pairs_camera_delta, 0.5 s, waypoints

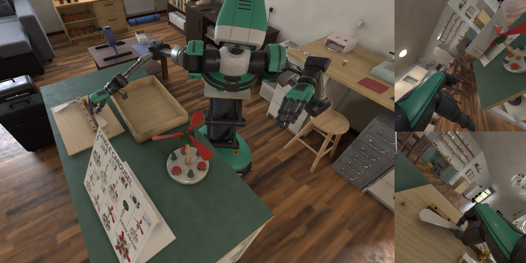R -547 -103 1126, -44 71 55, -68 14 -72, 0, tips 15 38 124, 18 58 125, 6 45 63, -10 42 56, -22 42 51. L 318 -42 755, -11 92 39, 69 -21 69, 96, tips 15 12 123, 21 -106 124, 4 -106 125, -13 -107 122, -28 -104 102. Base. Camera 834, 2 -67 -74

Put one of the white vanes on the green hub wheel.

R: position x=+62 y=+2 z=-83 rotation rx=+0.6 ry=-5.0 rz=-7.9 thumb thumb_x=+3 thumb_y=+16 thumb_z=-6 index index_x=+1 index_y=-16 index_z=-6 middle middle_x=+0 middle_y=+0 middle_z=+0 ring ring_x=-1 ring_y=+1 ring_z=-1 little little_x=+1 little_y=-1 little_z=+0 | L: position x=+0 y=+0 z=+0 index index_x=+0 index_y=+0 index_z=+0 middle middle_x=+0 middle_y=+0 middle_z=+0 | base forward=+0 left=+0 turn_left=+0.0
